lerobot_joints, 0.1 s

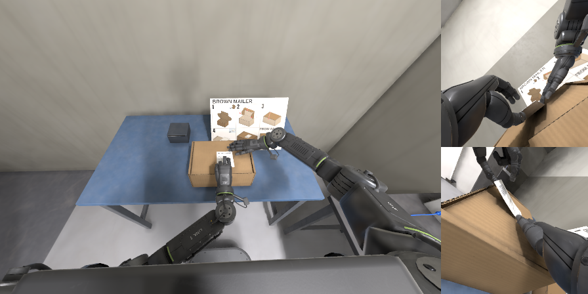R joints 47 35 -63 65 109 -52 -76, 556 -138 103, 5 22 -97, 21 95 23, 25, tips 46 87 62, 22 121 81, 4 130 85, -15 121 82, -33 104 72. L joints 2 6 -57 98 -86 -57 88, 460 -39 181, 84 -1 -54, -54 0 -84, 25, tips 13 -20 104, 19 -57 105, 5 -57 105, -8 -34 55, -18 -33 50. Torso joints 849. Base. Head -2 51. Camera 127 -4 714, 62 -2 -78, -4 -100 0
{"right_j1.pos": 47.4, "right_j2.pos": 35.2, "right_j3.pos": -62.6, "right_j4.pos": 64.6, "right_j5.pos": 109.5, "right_j6.pos": -52.3, "right_j7.pos": -76.3, "right_grip.pos": 31, "right_thumb_x.pos": 46.5, "right_thumb_y.pos": 87.4, "right_thumb_z.pos": 62.4, "right_index_x.pos": 22.5, "right_index_y.pos": 120.6, "right_index_z.pos": 81.2, "right_middle_x.pos": 3.7, "right_middle_y.pos": 129.5, "right_middle_z.pos": 85.3, "right_ring_x.pos": -14.8, "right_ring_y.pos": 120.8, "right_ring_z.pos": 81.9, "right_little_x.pos": -33.2, "right_little_y.pos": 103.6, "right_little_z.pos": 71.5, "left_j1.pos": 2.5, "left_j2.pos": 6.4, "left_j3.pos": -57.0, "left_j4.pos": 98.4, "left_j5.pos": -86.5, "left_j6.pos": -57.0, "left_j7.pos": 87.6, "left_grip.pos": 31, "left_thumb_x.pos": 13.0, "left_thumb_y.pos": -19.7, "left_thumb_z.pos": 104.2, "left_index_x.pos": 19.5, "left_index_y.pos": -57.2, "left_index_z.pos": 105.0, "left_middle_x.pos": 5.2, "left_middle_y.pos": -57.2, "left_middle_z.pos": 104.8, "left_ring_x.pos": -8.3, "left_ring_y.pos": -34.0, "left_ring_z.pos": 55.1, "left_little_x.pos": -18.2, "left_little_y.pos": -33.0, "left_little_z.pos": 50.0, "t1.pos": 849.4, "forward.pos": 0.0, "left.pos": 0.0, "turn_left.pos": 0.0, "pan.pos": -2.1, "tilt.pos": 51.3}

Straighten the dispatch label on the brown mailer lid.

{"right_j1.pos": 47.8, "right_j2.pos": 35.0, "right_j3.pos": -63.3, "right_j4.pos": 64.2, "right_j5.pos": 108.6, "right_j6.pos": -52.3, "right_j7.pos": -75.4, "right_grip.pos": 12, "right_thumb_x.pos": 47.4, "right_thumb_y.pos": 87.4, "right_thumb_z.pos": 62.7, "right_index_x.pos": 22.3, "right_index_y.pos": 121.2, "right_index_z.pos": 80.7, "right_middle_x.pos": 1.8, "right_middle_y.pos": 122.3, "right_middle_z.pos": 92.8, "right_ring_x.pos": -14.1, "right_ring_y.pos": 119.9, "right_ring_z.pos": 83.0, "right_little_x.pos": -34.2, "right_little_y.pos": 104.4, "right_little_z.pos": 69.7, "left_j1.pos": 3.3, "left_j2.pos": 6.3, "left_j3.pos": -56.5, "left_j4.pos": 97.3, "left_j5.pos": -86.1, "left_j6.pos": -56.5, "left_j7.pos": 88.2, "left_grip.pos": 31, "left_thumb_x.pos": 12.3, "left_thumb_y.pos": -20.5, "left_thumb_z.pos": 104.3, "left_index_x.pos": 19.4, "left_index_y.pos": -57.0, "left_index_z.pos": 105.0, "left_middle_x.pos": 5.2, "left_middle_y.pos": -57.3, "left_middle_z.pos": 104.7, "left_ring_x.pos": -8.3, "left_ring_y.pos": -34.1, "left_ring_z.pos": 55.1, "left_little_x.pos": -17.8, "left_little_y.pos": -33.2, "left_little_z.pos": 49.5, "t1.pos": 849.2, "forward.pos": -0.1, "left.pos": 0.0, "turn_left.pos": 0.0, "pan.pos": -2.0, "tilt.pos": 51.2}
